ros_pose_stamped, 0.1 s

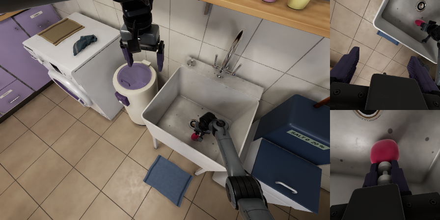R 563 -147 694, 0 0 -100, 0 -100 0, 25. L 557 152 1239, 0 0 -100, 0 -100 0, 94. Base. Camera 223 14 1571, 46 10 -88, 21 -98 0
right_pose: {position: {x: 0.5626, y: -0.1472, z: 0.6942}, orientation: {x: 1.000, y: -0.001, z: -0.001, w: 0.001}}
right_gripper: {position: 0.0253}
left_pose: {position: {x: 0.5573, y: 0.1516, z: 1.2389}, orientation: {x: 1.000, y: 0.000, z: 0.000, w: 0.000}}
left_gripper: {position: 0.0940}
base: {forward: 0.0000, left: 0.0000, turn_left: 0.000}

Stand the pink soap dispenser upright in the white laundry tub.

right_pose: {position: {x: 0.5637, y: -0.1480, z: 0.6902}, orientation: {x: 1.000, y: -0.001, z: 0.000, w: 0.001}}
right_gripper: {position: 0.0154}
left_pose: {position: {x: 0.5578, y: 0.1514, z: 1.2394}, orientation: {x: 1.000, y: 0.000, z: 0.000, w: 0.000}}
base: {forward: -0.0001, left: 0.0001, turn_left: 0.000}
